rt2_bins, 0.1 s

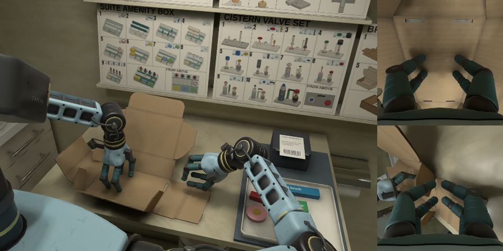R 544 -141 48, 14 73 -66, -1 -67 -74, 8, tips 19 -15 130, 19 9 128, -19 10 129, -19 -12 129. L 509 70 17, 0 0 -100, 99 -11 0, 52, tips 18 34 131, 19 -34 131, -19 -34 131, -19 34 131. Base. Camera -146 -289 690, 82 18 -55, 23 -97 2

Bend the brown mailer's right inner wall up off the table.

0 115 121 128 128 128 128 171 128 128 128 128 128 128 128 128 128 128 128 128 128 128 128 128 128 128 130 129 128 128 128 128 128 128 128 128 128 128 128 128 128 128
